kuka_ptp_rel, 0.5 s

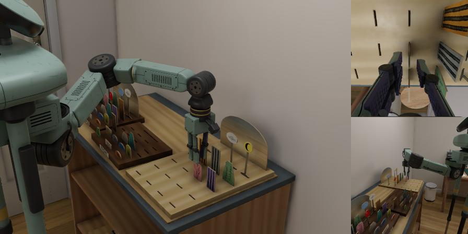R joints -34 107 83 109 72 91 23, 646 -178 120, 0 0 -100, 99 -16 0, 24. Torso joints 619. Base. Camera -196 -957 784, 62 66 -42, 73 -68 1

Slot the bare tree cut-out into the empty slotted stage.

PTP_REL {A1 0.16, A2 -2.25, A3 3.40, A4 1.58, A5 3.26, A6 -2.66, A7 -0.77}
GRIP(0.0)
